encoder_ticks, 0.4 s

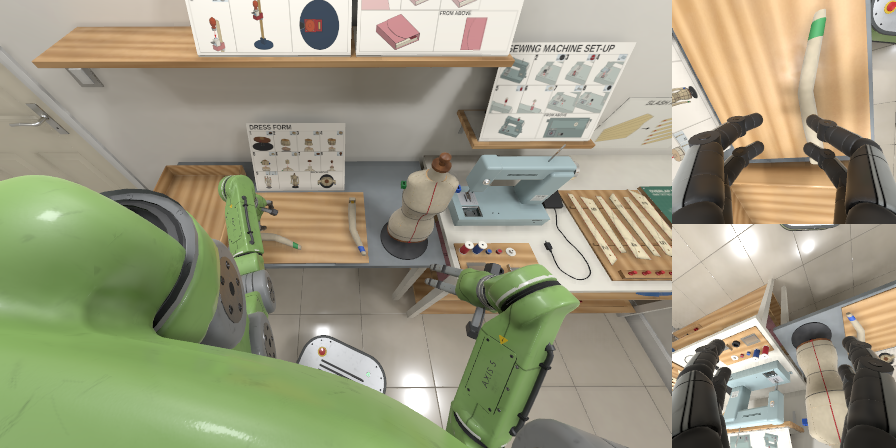R joints -5 -56 70 115 127 136 43, 371 -180 1101, 38 0 -93, 0 100 0, 126, tips 18 -74 147, 18 74 147, -18 74 147, -18 -74 147. L joints 41 -12 46 64 36 -101 -3, 438 480 898, 23 10 -97, -97 -10 -24, 48, tips 18 32 146, 18 -32 146, -18 -32 147, -18 32 146. Torso joints 833. Base. Camera 94 28 1664, 48 21 -85, 40 -92 0
1994,1407,2847,3355,3496,3594,2536,126,18,-74,147,18,74,147,-18,74,147,-18,-74,147,2511,1908,2577,2773,2455,895,2014,48,18,32,146,18,-32,146,-18,-32,147,-18,32,146,833,0,0,2048

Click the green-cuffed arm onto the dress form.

1994,1407,2847,3355,3496,3594,2536,126,18,-74,147,18,74,147,-18,74,147,-18,-74,147,2557,1931,2522,2714,2417,976,2102,47,18,32,146,18,-31,146,-18,-31,147,-18,32,146,833,0,0,2048
